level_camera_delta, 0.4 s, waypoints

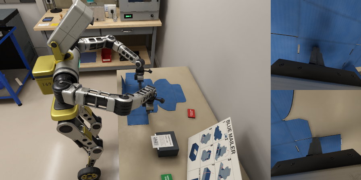R 90 917 768, 0 100 5, 6 5 -100, 0. L 40 929 1031, 2 97 -26, 4 -26 -97, 0. Base. Camera 945, 0 68 73, 100 0 0

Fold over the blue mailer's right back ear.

R519518501495501500501 L497510500500500501505
